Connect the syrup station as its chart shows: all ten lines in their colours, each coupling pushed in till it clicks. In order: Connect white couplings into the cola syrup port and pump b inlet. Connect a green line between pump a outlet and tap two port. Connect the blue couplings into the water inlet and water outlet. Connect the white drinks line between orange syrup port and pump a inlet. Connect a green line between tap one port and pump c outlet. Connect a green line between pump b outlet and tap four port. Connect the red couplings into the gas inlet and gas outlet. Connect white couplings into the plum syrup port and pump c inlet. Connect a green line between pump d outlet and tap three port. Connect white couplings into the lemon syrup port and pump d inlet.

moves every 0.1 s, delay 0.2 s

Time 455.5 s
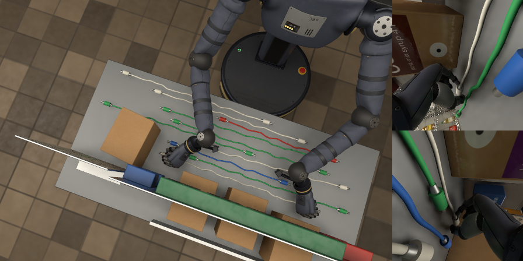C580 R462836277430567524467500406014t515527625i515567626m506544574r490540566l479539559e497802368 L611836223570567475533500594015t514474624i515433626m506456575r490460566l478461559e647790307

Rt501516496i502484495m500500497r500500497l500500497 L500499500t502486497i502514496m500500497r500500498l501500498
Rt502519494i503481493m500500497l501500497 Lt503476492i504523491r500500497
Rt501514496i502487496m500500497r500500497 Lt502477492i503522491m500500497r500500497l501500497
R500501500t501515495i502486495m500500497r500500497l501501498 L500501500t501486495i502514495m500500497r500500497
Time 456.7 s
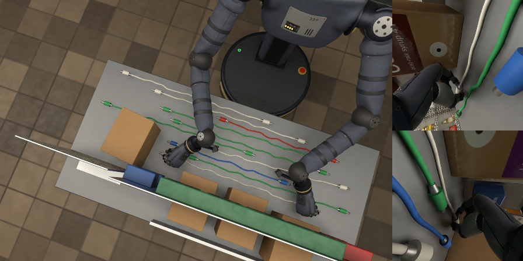C580 R462836277430567524467500406003t515534623i517561625m507544566r491540559l479540553e497802368 L611836223570567475533501594004t515467623i516439625m506456566r490459558l479460553e648790307

Lt503479492i504521491r499499499l500499499
R501502500 L500499499t504475490i505525489
R501489500t506525490i501475488r500502499 L500486499r500499499
R500474500 L500470499t503478492i504522491r500499499
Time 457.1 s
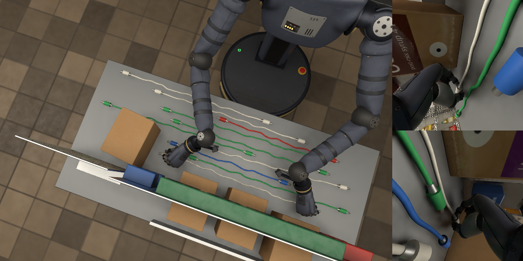C580 R462836277430567524467499406003t514535623i519560625m507545563r490541557l478541551e497802368 L611836223570567475533500594004t515466623i516440624m507455563r490458557l478459551e648790307

R499459499 L500457500t501486495i502514495m500500499
R501454501 L501453503500501500500t501491497i502510497
R509454504500497499500t507525489 L502455511500505500500e520485494
R519458508499493499500 L503462520501509499500t501489496i502512496
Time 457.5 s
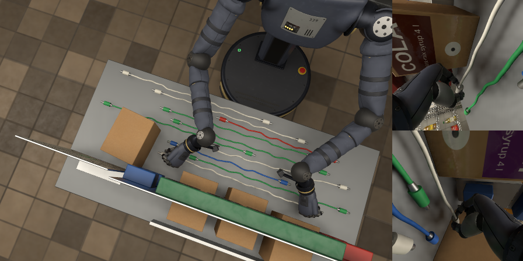C580 R462826276430567524467500406003t514534623i518560625m507545563r490543556l478542551e495800367 L611826223569567475534500594004t515467623i516440625m507455563r490457556l478458551e650787306

R531467513499490499500 L504475527501512500500t501485495i502515494m500500501
R540476517498487498500 L505487530501513500500t502483494i503518493
R545482519498485498500 L505494529501513500500t502480493i504520492
R547483520498484498500e497508514 L504497526501512500500t502477491i504522490
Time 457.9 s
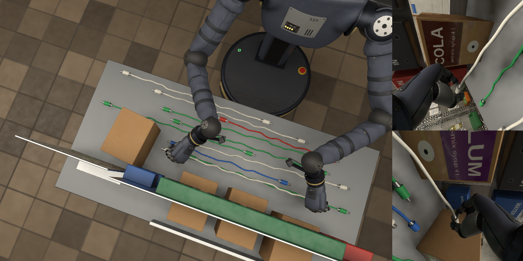C580 R470809279429568517476499403004t518534623i518560625m507545563r490543556l478542551e492799368 L612810230566568467545500589005t515467623i516440625m507455562r490457556l478458551e661783305

R548483520498484498500 L503497524501511500500t503475490i503525489
R548483520498484498500t502525489 L503497524501510500500t503478491i501522490
R548483520498484498500 L503497524501510501500t505481493i501519492
R549482520498484497500 L504497524501511501500t505484495i502516494m500500499
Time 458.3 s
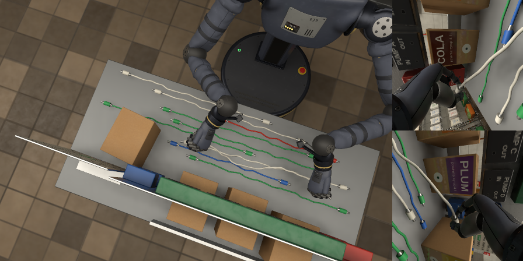C580 R487802286429570500496496400004t518534623i518560625m507545563r490543556l478542551e491803375 L613808240560568457559499581004t514466623i519440625m507455563r490457556l478458551e674782310

R549482520498484497500 L504496524500511500500t504491498i500510497
R547483519498484498500 L504496525500511500500
R543485516498485498500 L504496528501513500500e528485514
R539485513498486498500 L504495531501516500500
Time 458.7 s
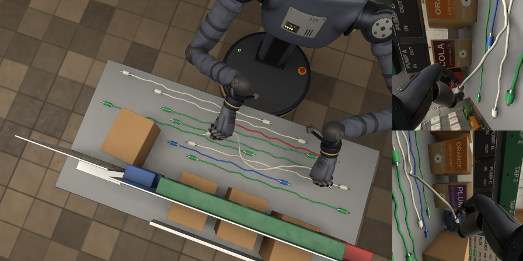C580 R510793295434572478523492403004t518534623i518560625m507545563r490543556l478542551e494806376 L614806251551568447573499569005t515467624i517440625m507455562r490457556l478458551e684780315

R536486509498487498500 L504495530501518500500t501486496i502513496m500500501
R533486504498488498500 L503496527501518501500t501483494i503516494
R532486499499487498500 L500498521501518501500t501480493i504519493
R531486495499486498500 L498498515501519500500t501478492i504522491
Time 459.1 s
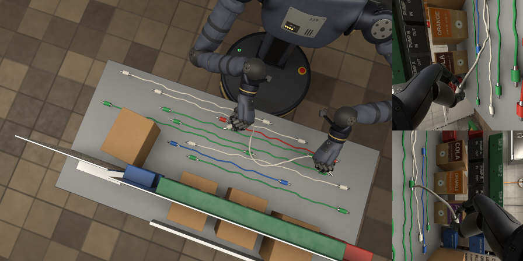C580 R528786300442572462543488411004t518534623i518560625m507545563r490543556l478542551e498806374 L615804263537568437586499550005t517467624i516440625m507455562r490457556l478458551e696773322

R530485490498486498500 L496499507501519500500t501476491i503525489
R529484485498486498500e500486481 L494500501502519501500t502474489i502528487
R527484479498486498500e494480479 L491502493502519500500
R526484473497485497500e490476479 L488504486501518500500t505474489i502527487
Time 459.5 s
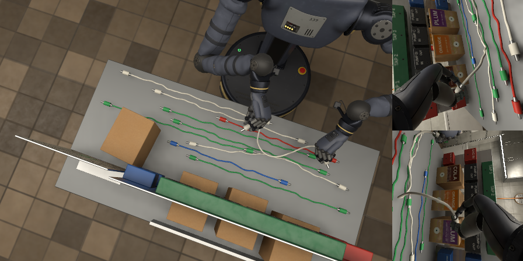C580 R542780298453573450560484421004t518534623i518560625m507545563r490543556l478542551e502805367 L614803270519569430597499525003t516466624i519440625m507455563r490457556l478458551e706764329

R526484466497484497500e491475479 L488504483501515501500
R525483461498484497500e492471478 L490503484501512501500
R525482459498483497500e494470478 L492502486500509500500
R524482458497483497500e495469479 L492503486500508500500
